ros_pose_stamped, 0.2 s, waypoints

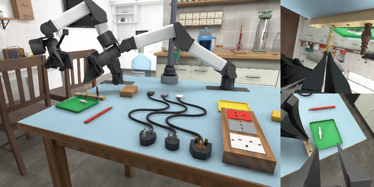R 357 -407 148, 50 58 -64, 86 -38 33, 40. L 335 -336 77, 55 -70 -45, 78 62 0, 4. Camera 1005 95 275, -91 -25 -32, -26 97 -1
right_pose: {position: {x: 0.3570, y: -0.4067, z: 0.1477}, orientation: {x: -0.721, y: -0.550, z: -0.413, w: 0.086}}
right_gripper: {position: 0.0403}
left_pose: {position: {x: 0.3353, y: -0.3363, z: 0.0770}, orientation: {x: 0.371, y: 0.766, z: -0.228, w: 0.472}}
left_gripper: {position: 0.0045}

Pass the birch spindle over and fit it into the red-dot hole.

right_pose: {position: {x: 0.3569, y: -0.4067, z: 0.1477}, orientation: {x: -0.721, y: -0.550, z: -0.413, w: 0.085}}
left_pose: {position: {x: 0.3359, y: -0.3340, z: 0.0725}, orientation: {x: 0.374, y: 0.768, z: -0.220, w: 0.470}}
left_gripper: {position: 0.0000}
